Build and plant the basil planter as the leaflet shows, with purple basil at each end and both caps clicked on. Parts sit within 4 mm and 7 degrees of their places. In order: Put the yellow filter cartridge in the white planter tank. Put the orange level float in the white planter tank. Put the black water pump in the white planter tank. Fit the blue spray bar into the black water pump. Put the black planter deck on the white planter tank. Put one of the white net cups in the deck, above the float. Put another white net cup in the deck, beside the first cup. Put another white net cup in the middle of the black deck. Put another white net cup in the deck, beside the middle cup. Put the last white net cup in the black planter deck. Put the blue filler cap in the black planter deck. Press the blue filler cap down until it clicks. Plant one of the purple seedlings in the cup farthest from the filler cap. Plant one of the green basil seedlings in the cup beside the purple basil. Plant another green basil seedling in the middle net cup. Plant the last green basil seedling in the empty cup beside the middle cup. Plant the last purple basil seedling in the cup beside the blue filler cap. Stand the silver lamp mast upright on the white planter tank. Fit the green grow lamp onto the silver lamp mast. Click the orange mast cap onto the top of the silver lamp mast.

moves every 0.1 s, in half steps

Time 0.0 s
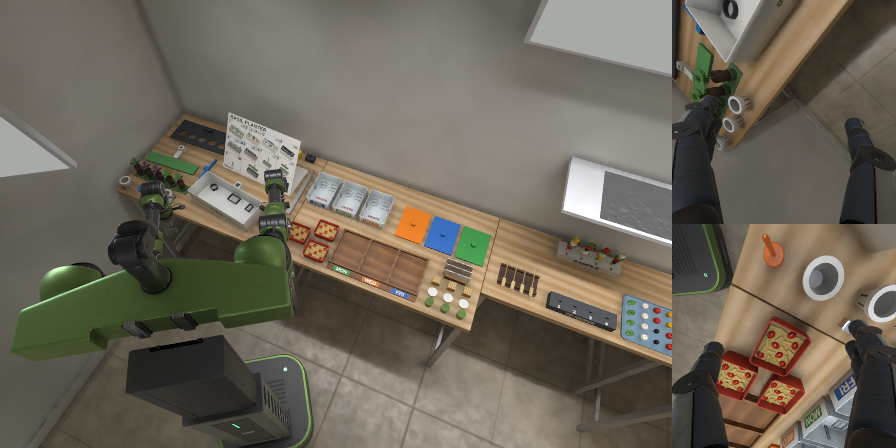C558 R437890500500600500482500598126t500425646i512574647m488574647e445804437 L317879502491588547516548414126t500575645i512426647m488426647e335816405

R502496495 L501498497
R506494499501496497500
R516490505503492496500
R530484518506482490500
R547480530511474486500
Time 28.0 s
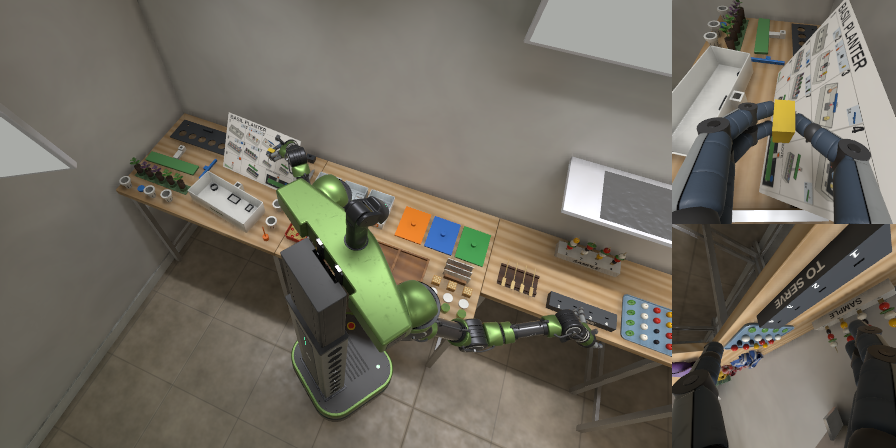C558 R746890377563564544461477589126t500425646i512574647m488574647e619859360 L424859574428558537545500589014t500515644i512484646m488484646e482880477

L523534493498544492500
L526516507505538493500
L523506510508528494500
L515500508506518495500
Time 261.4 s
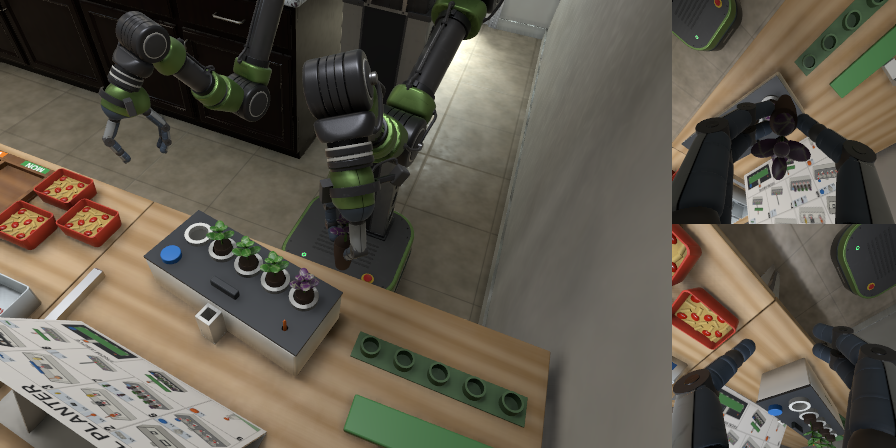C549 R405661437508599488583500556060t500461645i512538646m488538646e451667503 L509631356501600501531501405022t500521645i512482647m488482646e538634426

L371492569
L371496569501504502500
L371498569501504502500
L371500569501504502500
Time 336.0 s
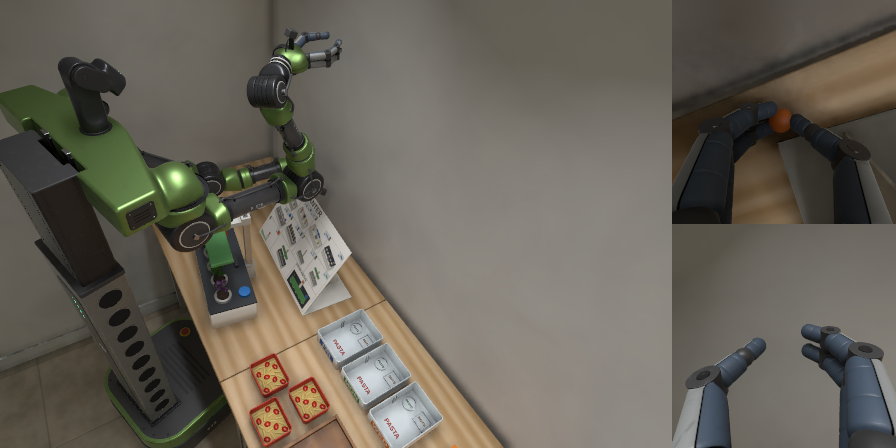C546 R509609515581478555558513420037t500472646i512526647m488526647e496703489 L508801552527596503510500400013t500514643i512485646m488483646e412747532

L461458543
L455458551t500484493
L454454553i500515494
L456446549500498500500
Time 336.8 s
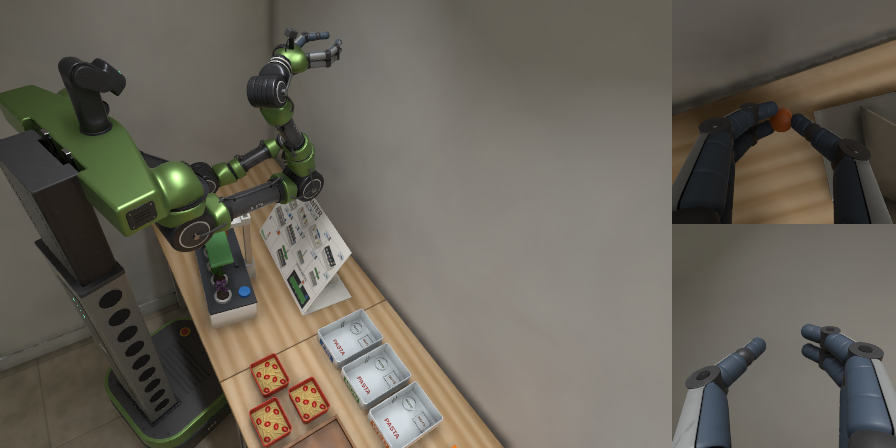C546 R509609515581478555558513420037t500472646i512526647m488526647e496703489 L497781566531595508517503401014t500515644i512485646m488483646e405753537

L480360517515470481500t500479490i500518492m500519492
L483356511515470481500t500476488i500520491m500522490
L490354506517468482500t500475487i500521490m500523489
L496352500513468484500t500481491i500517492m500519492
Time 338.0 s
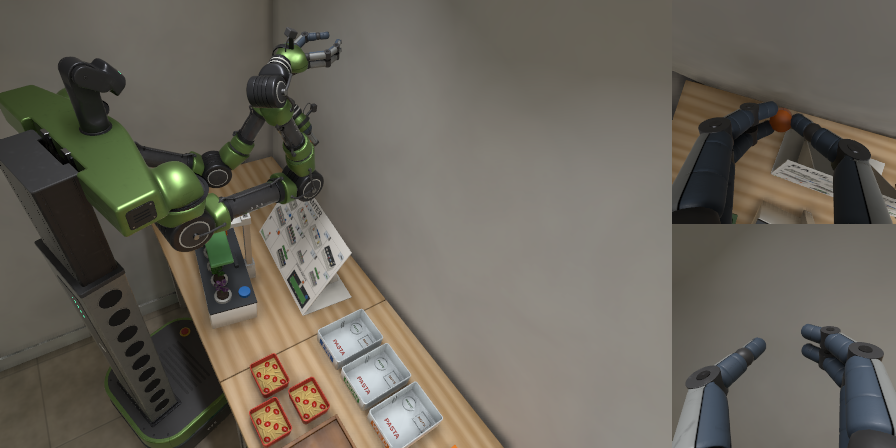C546 R509609515581478555558513420037t500472646i512526647m488526647e496703489 L502716560534587536570502429013t500515644i512485646m488483646e421734532

L550418393483474511500
L552438380481478515500
L550454375480482517500
L548464378481484515500
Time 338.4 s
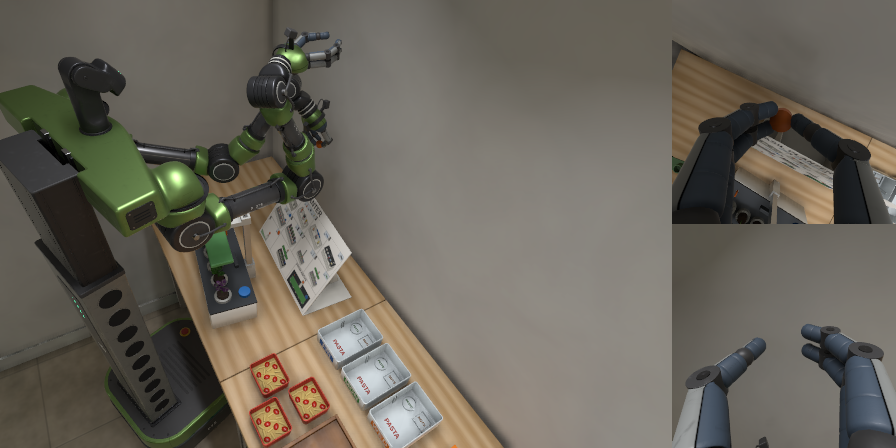C546 R509609515581478555558514420037t500472646i512526647m488526647e496703489 L511705543523593531579501439013t500515644i512485646m488483646e430719522

L539472396485486512500
L529480420488490510500
L515486449493494505500
hold
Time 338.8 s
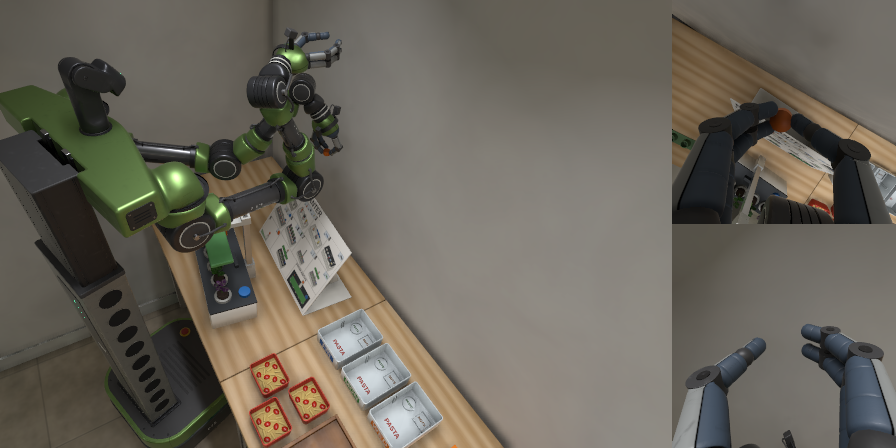C546 R509609514581478555558514420037t500472646i512526647m488526647e496703489 L516701528515596525583502444013t500515644i512485646m488483646e434709514

hold
hold
hold
hold
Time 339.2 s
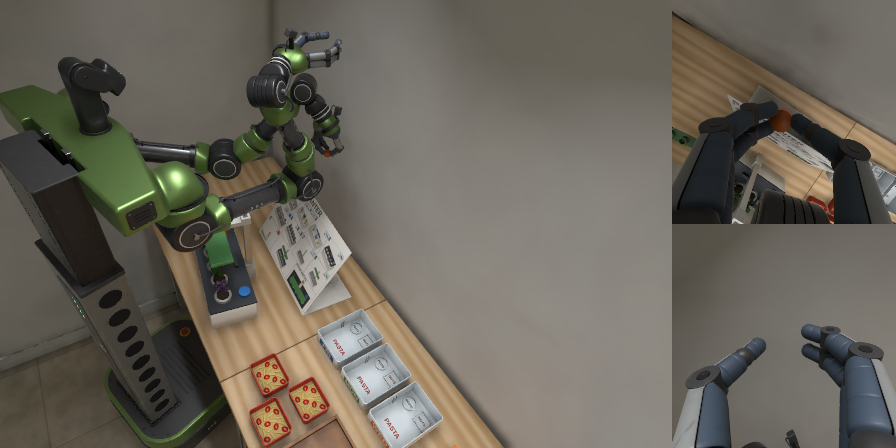C546 R509609515581478555558513420037t500472646i512526647m488526647e496703489 L517701527514596524583501445013t500515644i512485646m488483646e434709514

B499500500
B492497503
B479492507
B465487512
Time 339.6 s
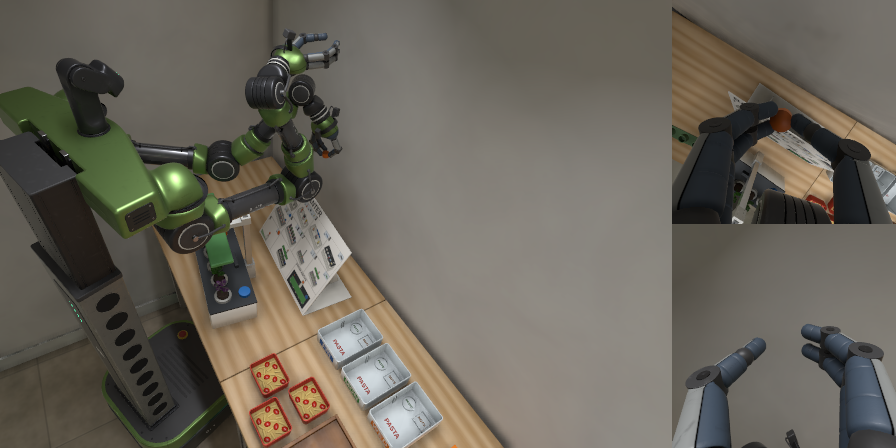C546 R507610513580479556559513421037t500472646i512526647m488526647e495703487 L514702525514596524584501446013t500515644i512485646m488483646e432709511

B454483515
B447481517
B445480518
B448481518
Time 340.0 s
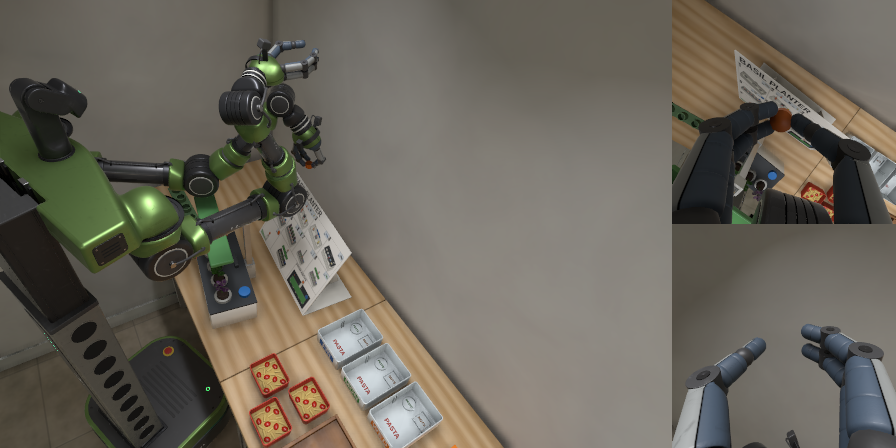C546 R493608493577478560564514424037t500472646i512526647m488526647e485703471 L501700506513596526587501450013t500515644i512485646m488483646e421709492

B456483515
B467488511
B481493507
Lt500484494i500516493 B491498503
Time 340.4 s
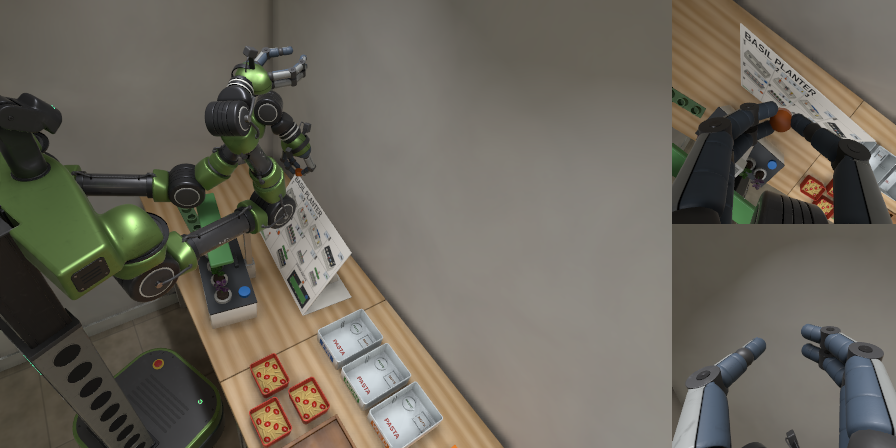C546 R488609485575478563566514426037t500472646i512526647m488526647e478704461 L495701499512596526588502453013t500515644i512485646m488483646e414709479

B489503503
B476507505
B461510509
B450512511
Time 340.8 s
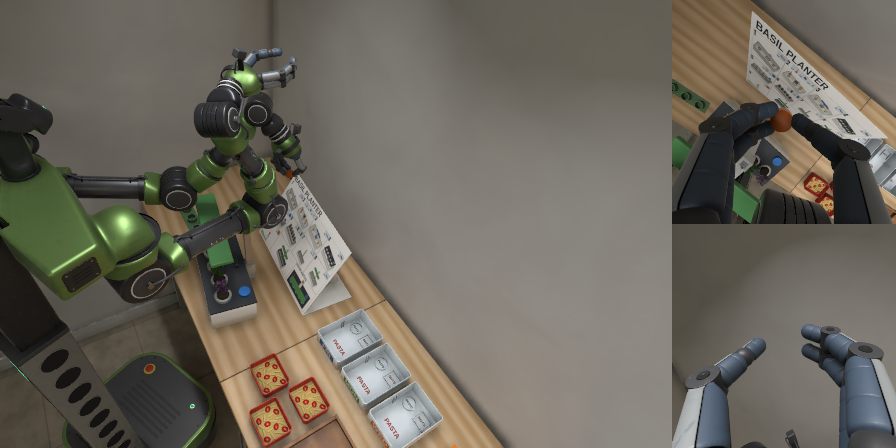C546 R479610484574479564567513427037t500472646i512526647m488526647e470703456 L485702496511596525589502455014t500515645i512486646m488484646e405709474

B443514512
B441514512
B445513512
B453511511
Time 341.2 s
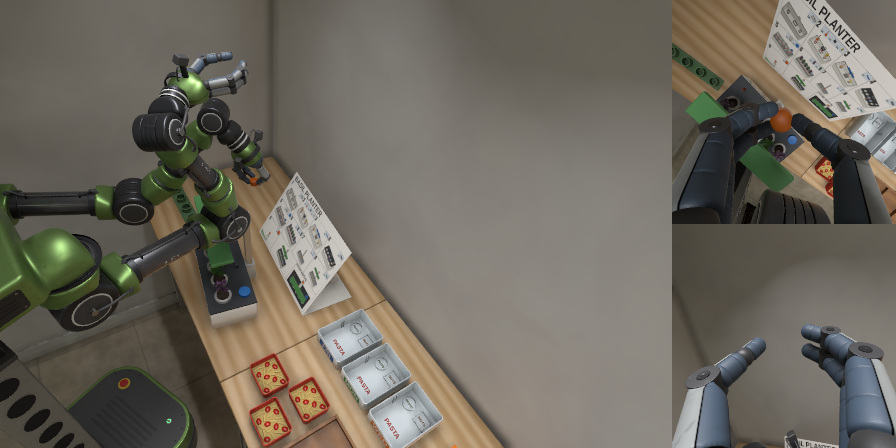C546 R454608467571478566570513430037t500472646i512526647m488526647e449703443 L461700481511596526591501458014t500515645i512486646m488484646e384709458

B464509508
B478506505
B492503502
hold
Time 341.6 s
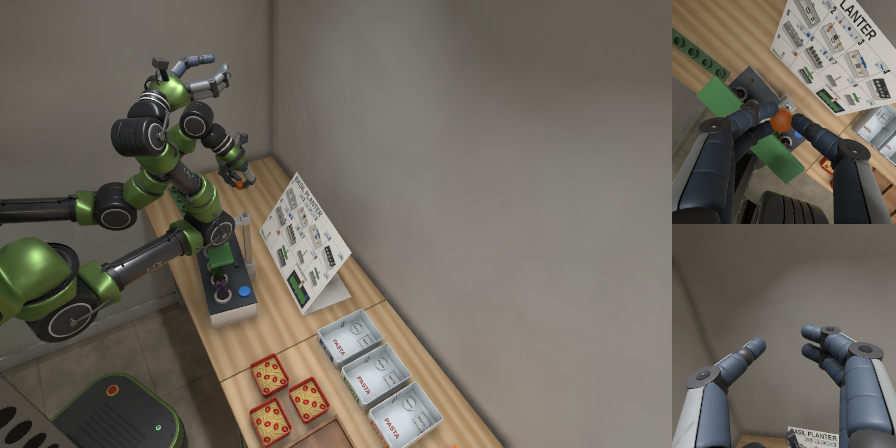C546 R448608464570478567571513431037t500472646i512526647m488526647e440704438 L454700478511596526591501459014t500515645i512486646m488484646e375709452

hold
hold
hold
hold
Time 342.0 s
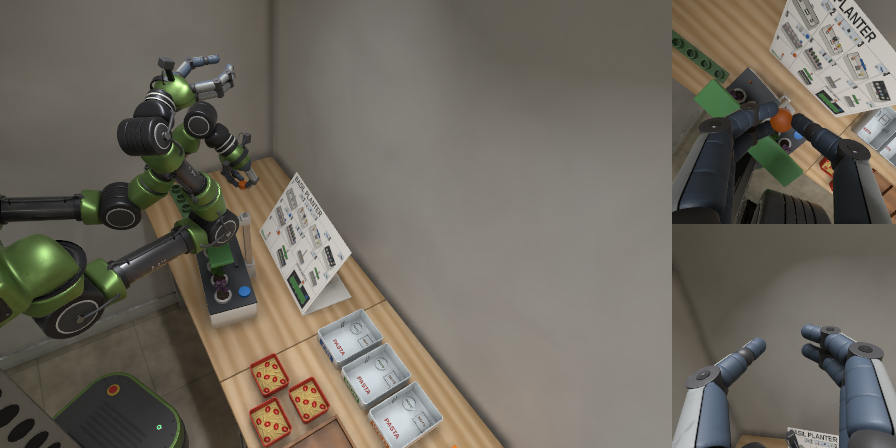C546 R449609465571478567571514431037t500472646i512526647m488526647e440703438 L455701479510596526591501459014t500515645i512486646m488484646e375709452

hold
hold
hold
hold
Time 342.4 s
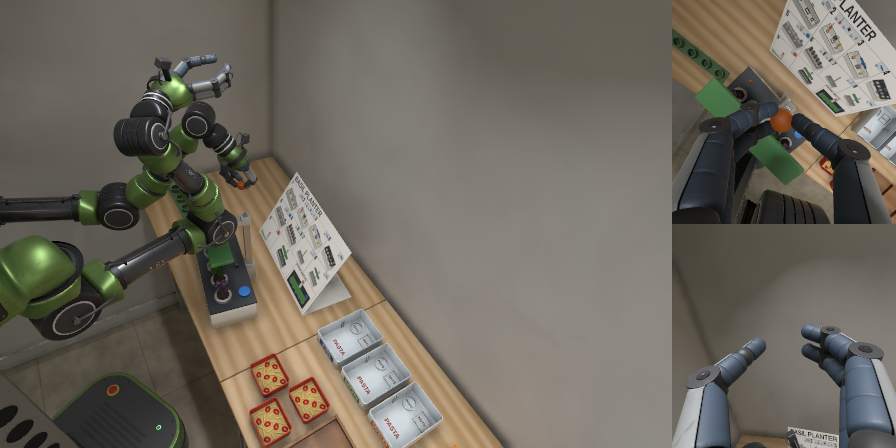C546 R449609465571478567571513431037t500472646i512526647m488526647e440703438 L454701478510596526591501459014t500515645i512486646m488484646e375709452

hold
hold
hold
R495498497 L496500498
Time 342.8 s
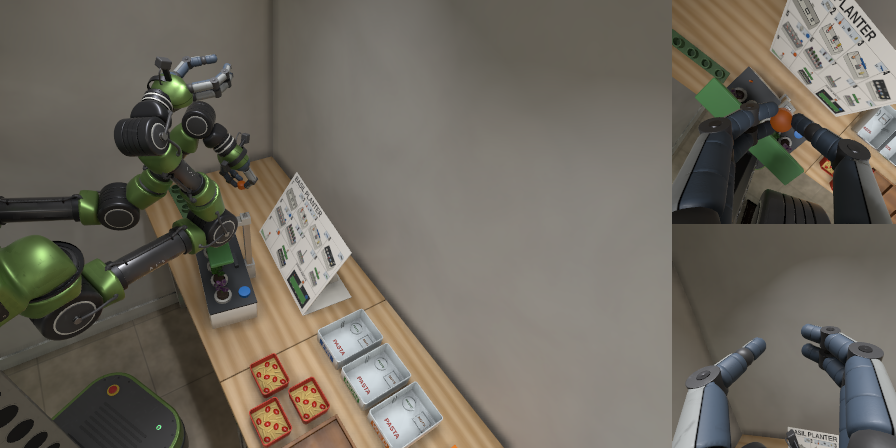C546 R448609465571478567571513431037t500472646i512526647m488526647e440703438 L454701478510596526591501459014t500515645i512486646m488484646e375709452

R498506490498498504500 L498516499499494502500
R501516480495496509500 L502538496498488504500
R504526466491494513500 L504568493497480505500
R505534455489492517500 L506588489499474506500
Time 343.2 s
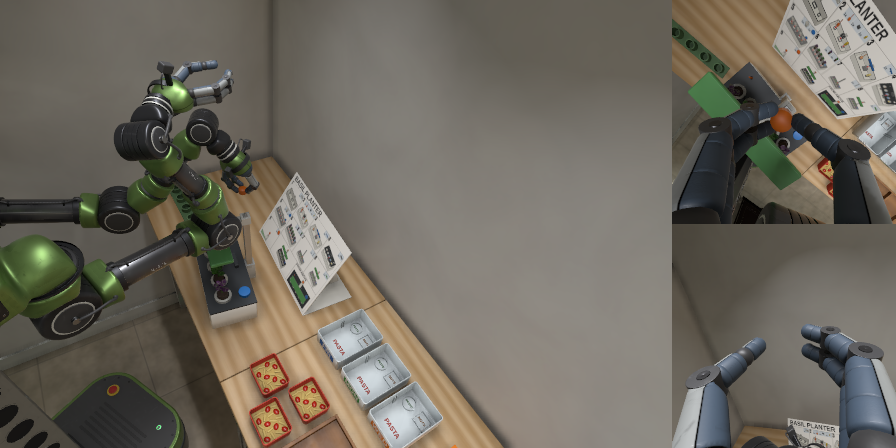C546 R449612462570483569571515432037t500472646i512526647m488526647e443703435 L455708478507596526594503465014t500515645i512486646m488484646e375711451

R505532453489492517500 L506588489499474506500
R503528461490494515500 L504574493500480504500
R500518475 L500548496499488502500
R497510489497498505500
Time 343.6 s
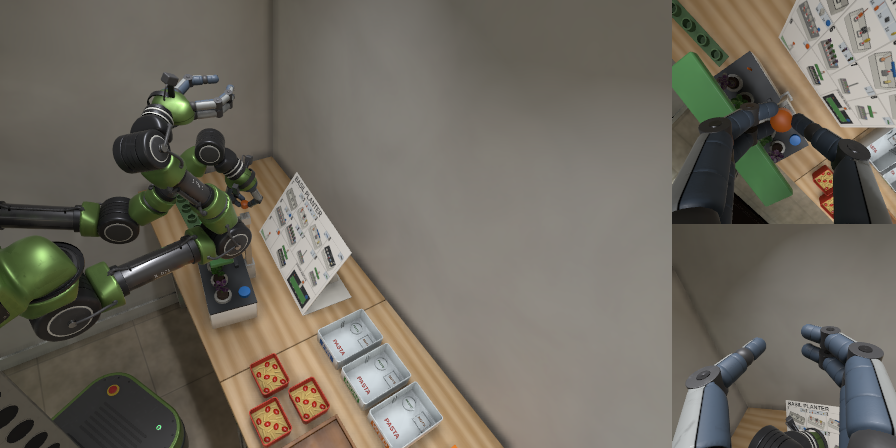C546 R450616456569492572572517433037t500472646i512526647m488526647e451701428 L456719477501597526597505475014t500515645i512486646m488484646e374719448

hold
L496502500
hold
hold
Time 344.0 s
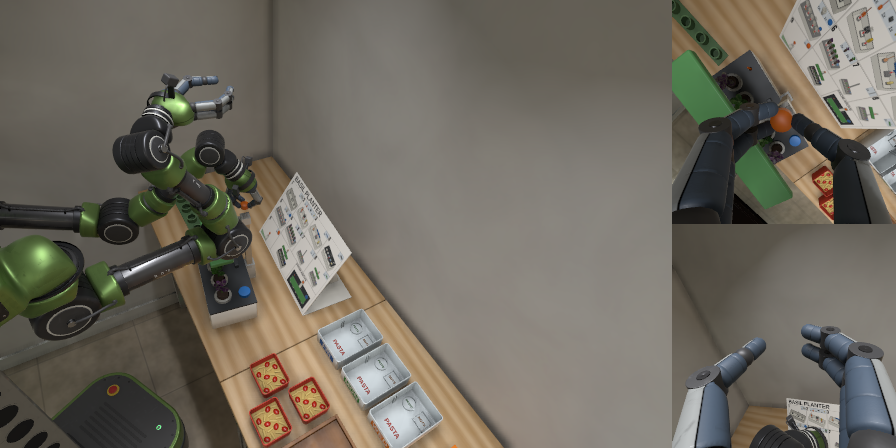C546 R450617456568492572572518433037t500472646i512526647m488526647e451702427 L456720477501597526597505476014t500515645i512486646m488484646e373720448

L497508496
L498520495
L497526494503500499500
L497526494
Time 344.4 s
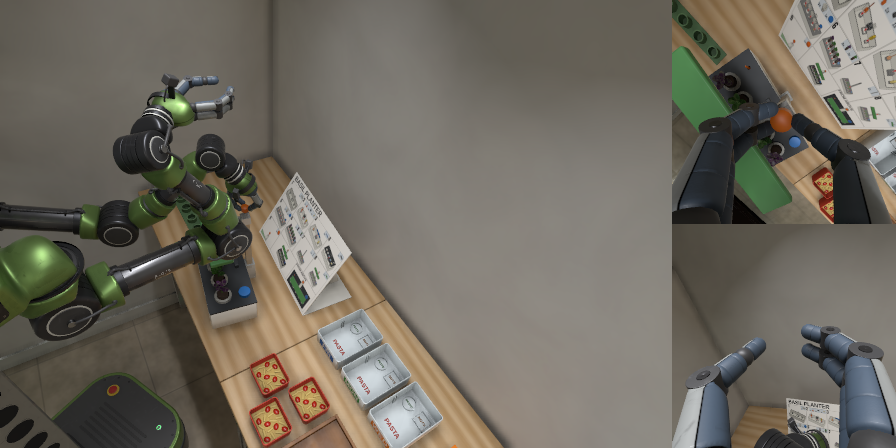C546 R450617456568492572572518433037t500472646i512526647m488526647e451702427 L456723476502596526597505476014t500515645i512486646m488484646e373721448

L496524495
L496520498
L496518498
L496516500
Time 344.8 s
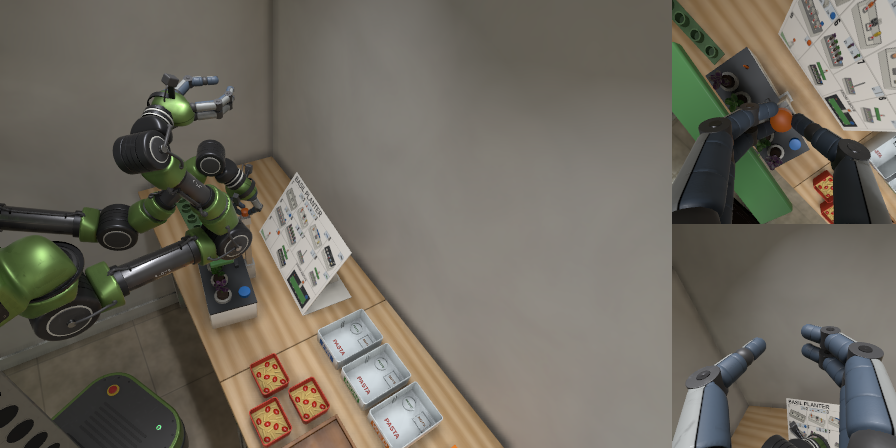C546 R450617456568492572572518433037t500472646i512526647m488526647e451702427 L456726476502596527597505476014t500515645i512486646m488484646e372724447

hold
hold
Lt500482492m500518491
L498502499t500479490i500518492m500520490
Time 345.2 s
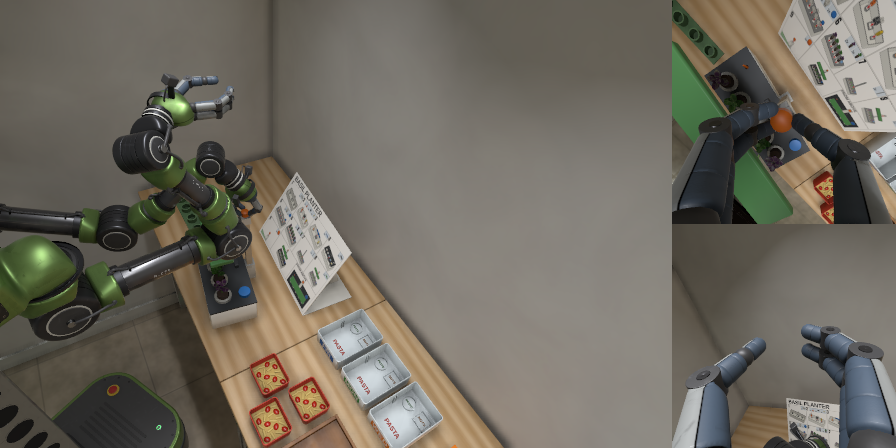C546 R450617456568492572572518433037t500472646i512526647m488526647e451702427 L456727476502596527597505476013t500516645i512486646m488484646e372725447

R496498498 Lt500477489i500520491m500522490
Lt500476488i500521490m500523489
hold
L496510500
L496516500
L496526500
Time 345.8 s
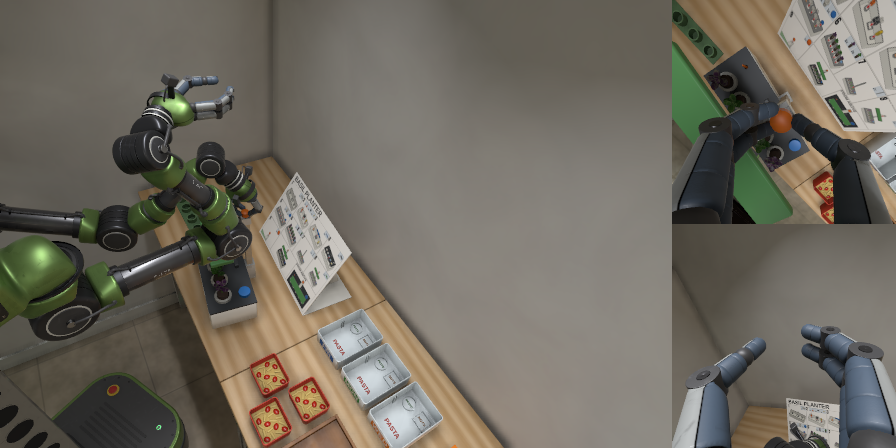C546 R450617456568492572572518433037t500472646i512526647m488526647e452702427 L456727476502596527597505476013t500515644i512486646m488484645e372726447

L496532500
L497538501
L497540501t500474487i500520492m500521492
L497540501
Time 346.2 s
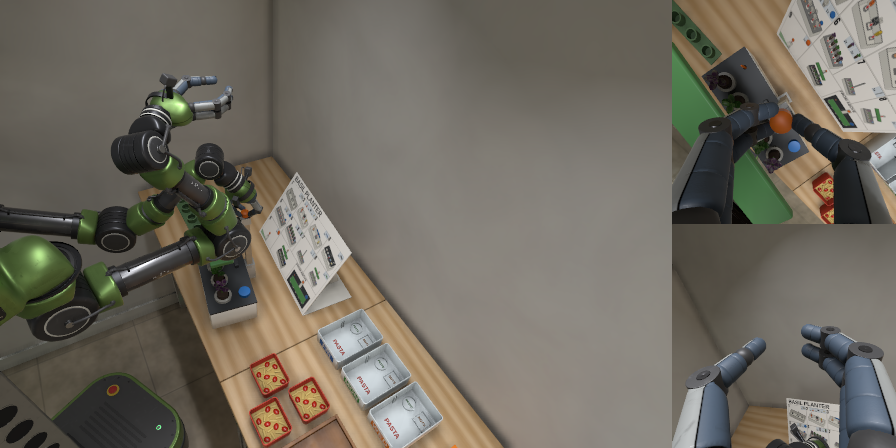C546 R450616456568492572573517433037t500472646i512526647m488526647e452702427 L456728476503596528597504476012t500515644i512486645m488484645e371727447

hold
hold
hold
L496524500
L495510502
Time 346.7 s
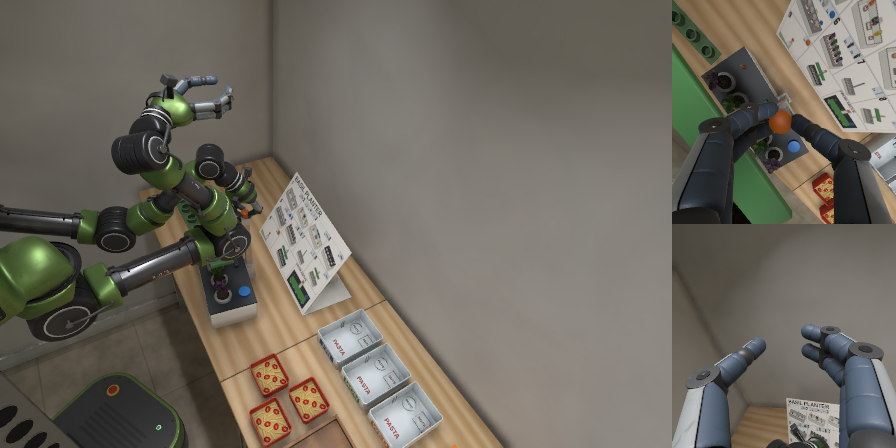C546 R450617456568492572572517433037t500472646i512526647m488526647e452702427 L456728476503596527597504476012t500514643i512486646m488484645e371727447

L495496502
L495486502
L496484500
hold
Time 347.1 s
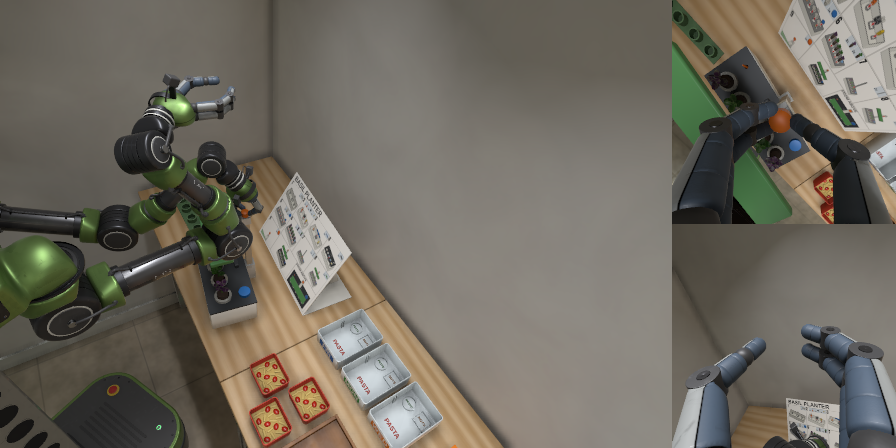C546 R451617456568492572572518433037t500472646i512526647m488526647e452702427 L456727476501596527597505476013t500514644i512485646m488483646e372725447

Lt500478489i500519491m500520492
Lt500476487i500521490m500523490
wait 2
L495498497
L494502499501500498500
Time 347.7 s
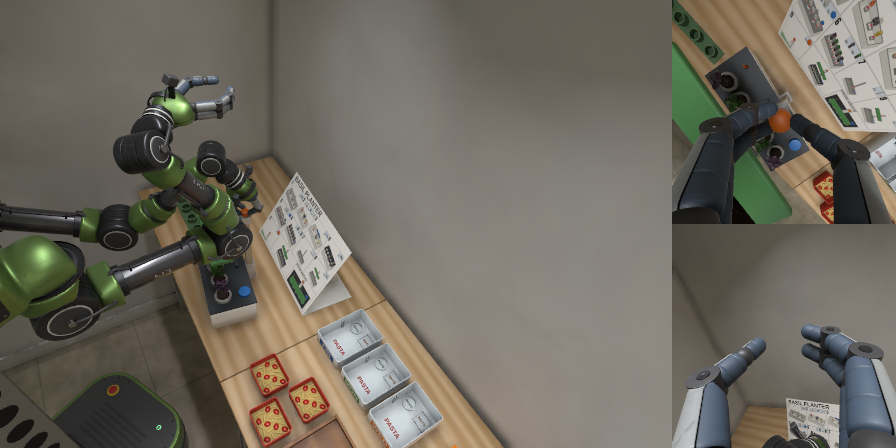C546 R451617456568492572572518433037t500472646i512526647m488526647e452701427 L456727476502596527597505476013t500514644i512485646m488483646e372725447

L494504499
Lt500478489i500519491m500521492
Lt500482492i500516493m500517494
Lt500479490i500518492m500519493
Lt500476488i500520491m500521491
Lt500475487i500521490m500522491
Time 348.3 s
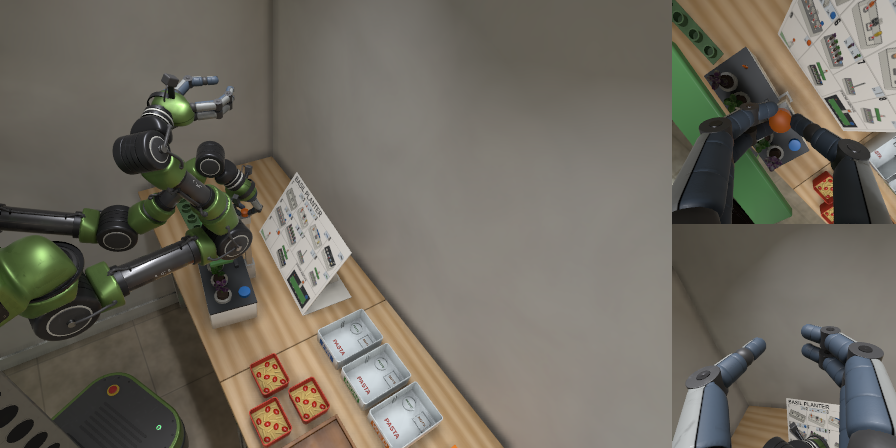C546 R450617456568492572572518433037t500472646i512526647m488526647e452701427 L456727476502596527597505476013t500514644i512485646m488483646e372725447

L496504500
L496508500
L496512503
L496516503
L497520501
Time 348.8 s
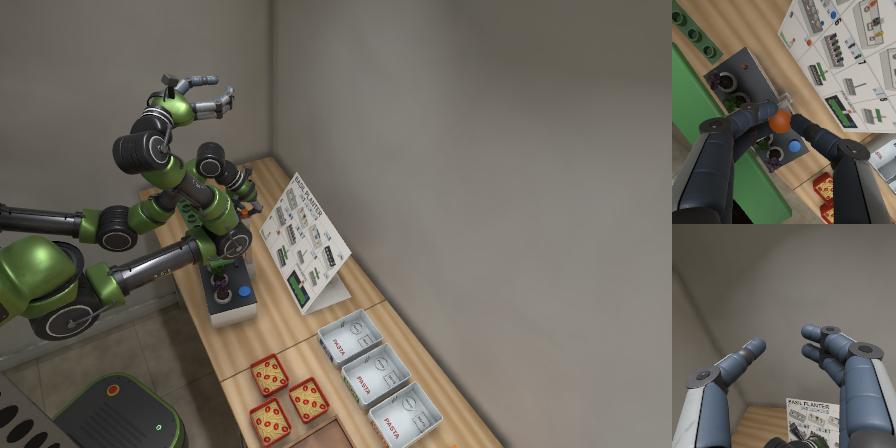C546 R450617456568492572572518433037t500472646i512526647m488526647e452701427 L456728476502596527597504476013t500514644i512485646m488483646e372726447

L496520500t500478489i500519492m500520492
L496524500t500476487i500521490m500522491
hold
L497522501
L497514501
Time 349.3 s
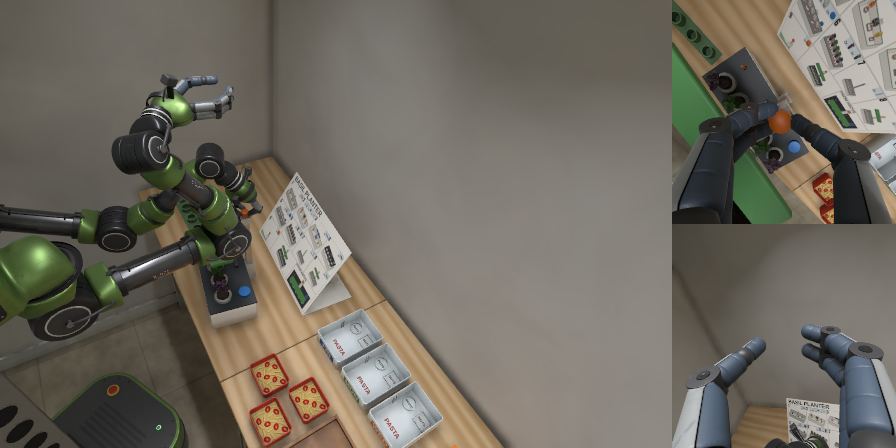C546 R450617456568492572572518433037t500472646i512526647m488526647e452702427 L456728476503596527597504476012t500514643i512485646m488483646e371726447

L496504500
L496504500
L496504500
hold
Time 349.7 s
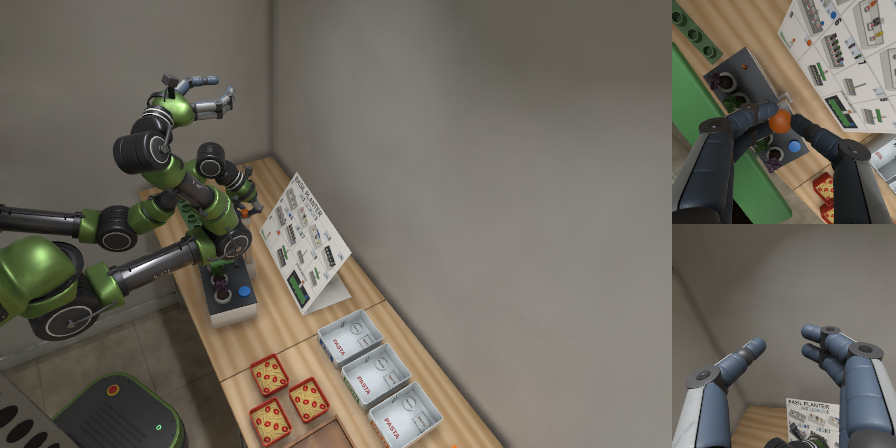C546 R450617456568492572572518433037t500472646i512526647m488526647e452702427 L456728476502596527597505476012t500514643i512485646m488483646e372726447

hold
Rt500497500i500504500m500504500 L496504500t500481491i500516493m500517494
Rt500489500i500512500m500512500 L496502498t500493497i500506498m500506498
Rt500481500i500520500m500520500 Lt500501500i500499500m500499500
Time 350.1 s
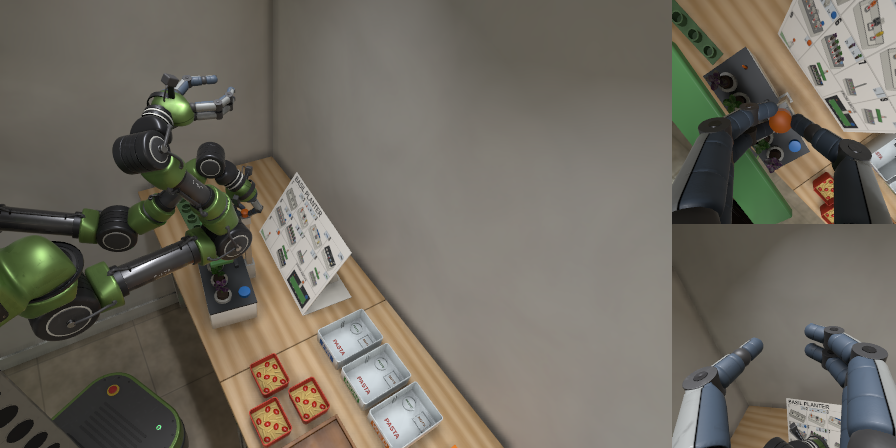C546 R450617456568492572572518433049t500466646i512532647m488532647e452702427 L456728476502596527597505476014t500515643i512485646m488483646e372726447

Rt500475500i500525500m500525500 L496500498t500502500i500498500m500498500
Rt500473499i500528499m500528499 L496488500t500503500i500497500m500497500
Rt500472499i500523500m500526499 L496470500t500503500i500496500m500496500
Ri500519500m500521499 L494438503501496498500t500514501i500485500m500487500
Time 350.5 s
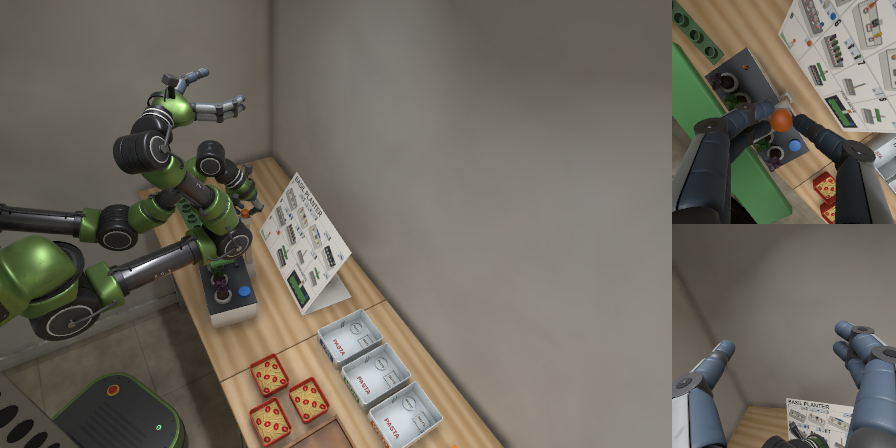C546 R451617456568492572572518433113t500434646i512563647m488564647e452701427 L456725476502596527597505476022t500519644i512481646m488479646e372725447

Rt500487499i500512500m500514499 L490412511500492496500t500523502i500479500m500480501
Ri500508500 L479396532501488494500t500528502i500473500m500474501
Rm500502500 L467390555502484492500t500529501i500472500m500472500
L454398582503482490500t500528500i500472500m500473500
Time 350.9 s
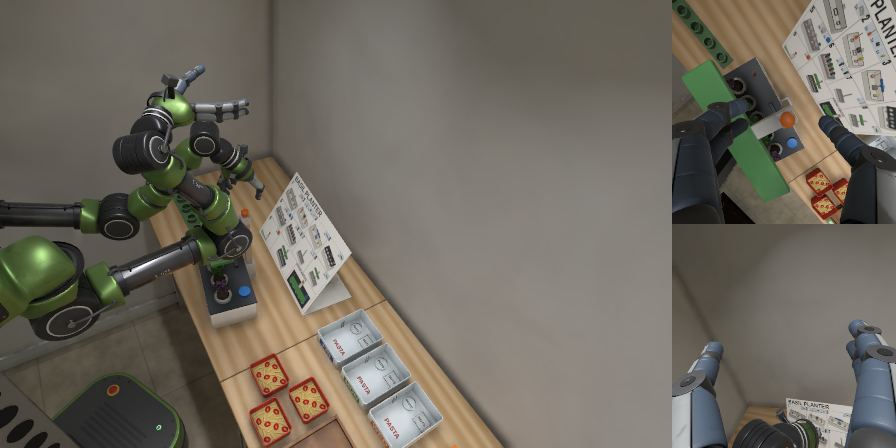C546 R450617456568492572572518433126t500425645i512574647m488574646e452701427 L453710482503596528598502482083t500550646i512451647m488450647e374716450

L445412600505482491500t500527499i500472499m500472499
L438432614505482491500t500517500i500483500
L434446621505482491500t500511499i500488499
L433460623505482491500t500505500
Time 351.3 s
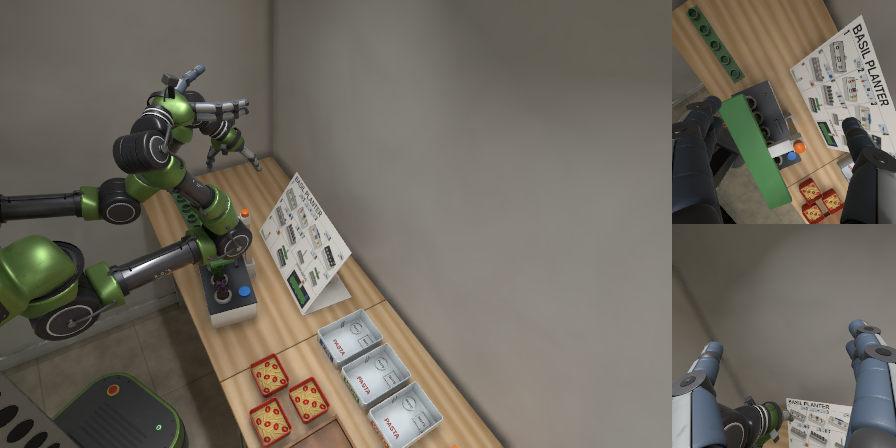C546 R450617456568492572573518433126t500425645i512574647m488574646e452701427 L444699500505595530600497492126t500573646i512427647m488427646e372711459

L435472619505484491500
L444482602505486491500
L454490578504490493500
L470494548
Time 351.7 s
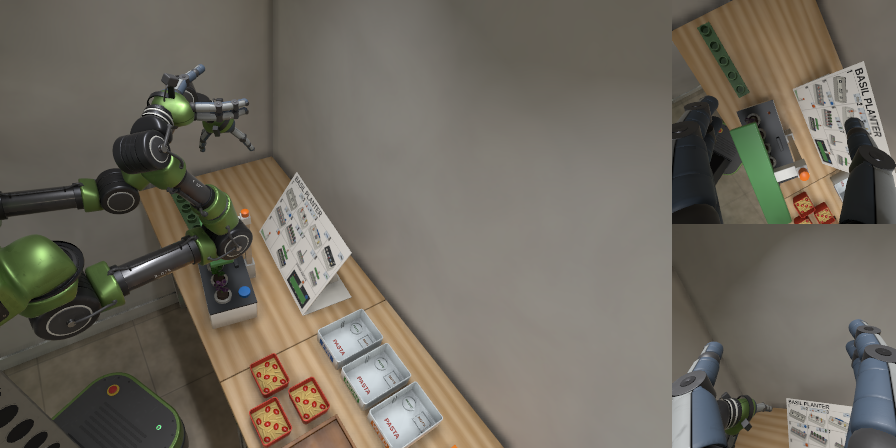C546 R450617456568492572572517433126t500425645i512574647m488574646e452701427 L437696516507594533600493499126t500575646i512425646m488426646e367711469

hold
hold
L495498502
L496498500500498500500
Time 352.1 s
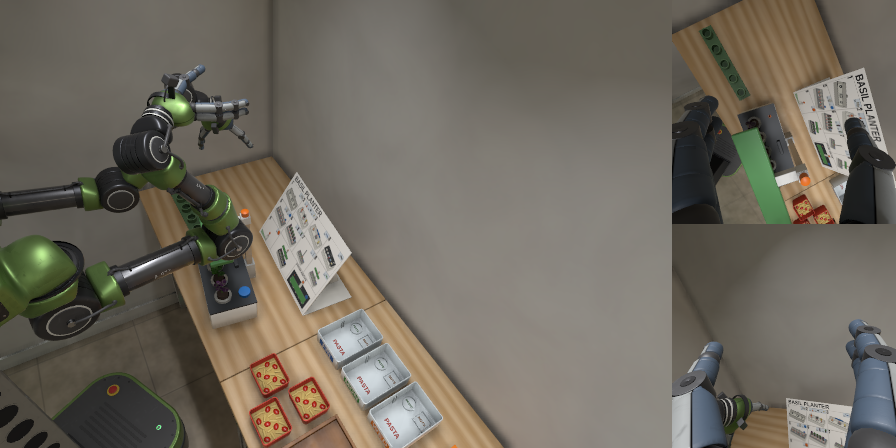C546 R450617456569492572572518433126t500425645i512574647m488574646e452701427 L436696518507594533600492500126t500575646i512426646m488426646e366711471

hold
hold
hold
hold
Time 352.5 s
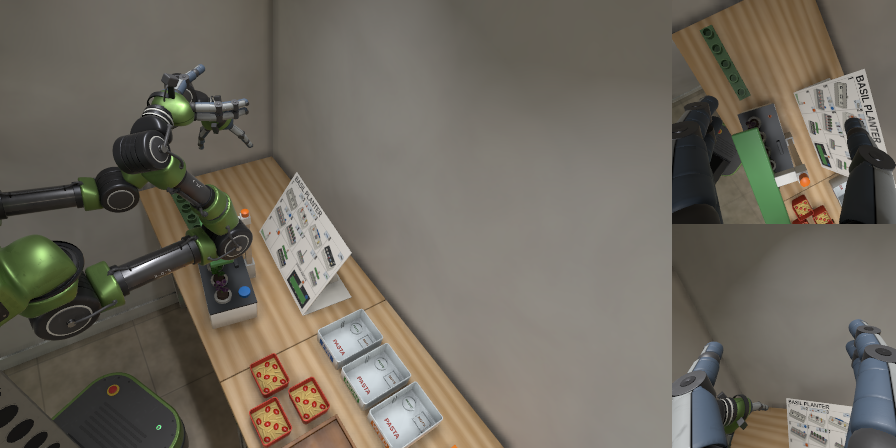C546 R450617456568492572572518433126t500425645i512574647m488574646e452701427 L435696518507594533600492501126t500575646i512426646m488426646e366711471

hold
hold
hold
hold
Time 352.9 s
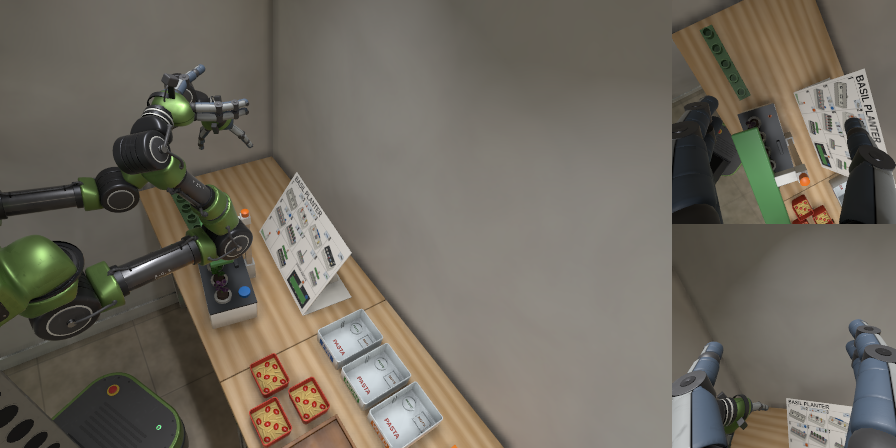C546 R450617456568492572572518433126t500425645i512574647m488574646e452701427 L436696518507594533600492501126t500575646i512426646m488426646e366711471

hold
hold
hold
hold
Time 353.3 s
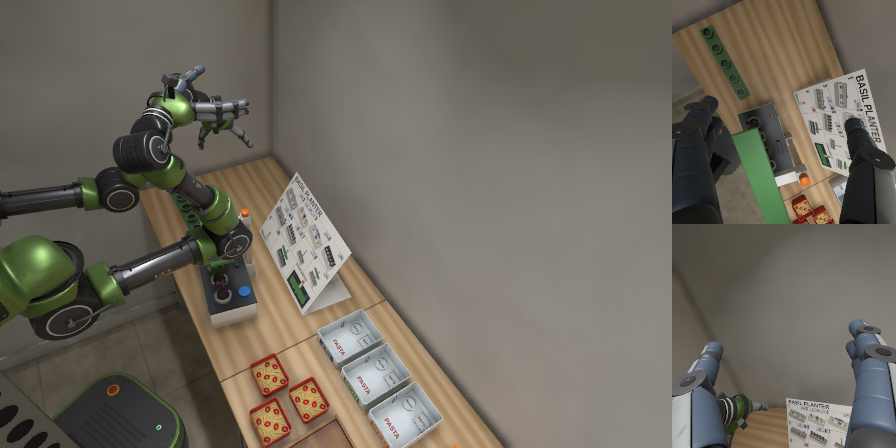C546 R450617456568492572572518433126t500425645i512574647m488574646e452701427 L436696518507594533600492501126t500575646i512426646m488426646e366711471

done
